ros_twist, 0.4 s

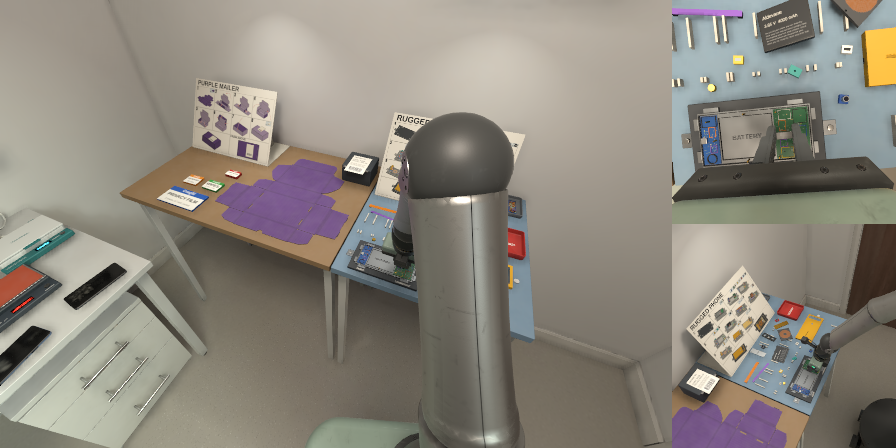R 532 -1 31, 28 -10 -95, -35 -94 0, 22. Base. Camera 13 156 691, 71 5 -70, 7 -100 0

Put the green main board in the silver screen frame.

twist: {linear: {x: 0.001, y: 0.000, z: -0.015}, angular: {x: 0.00, y: 0.00, z: 0.00}}
gripper: {position: 0.013}
cmd_vel: {linear: {x: 0.000, y: 0.000}, angular: {z: 0.000}}
